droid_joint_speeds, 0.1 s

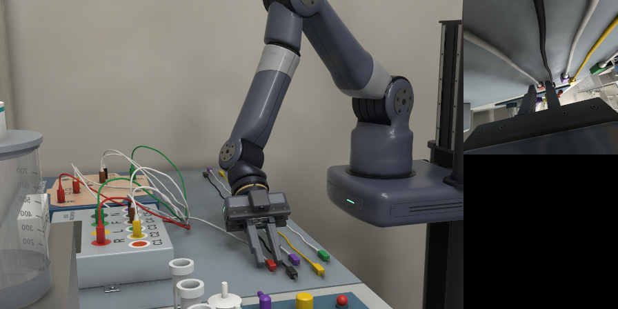R joints -23 56 96 89 47 37, 445 337 875, 0 79 -62, -100 1 0, 21. Torso joints 540. Base. Camera 718 1206 1237, -23 -95 -20, -97 24 -2

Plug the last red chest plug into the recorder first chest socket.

[0.00, -0.01, 0.00, -0.01, 0.00, 0.01, 1.00, 0.000, 0.000, 0.000, 0.00]
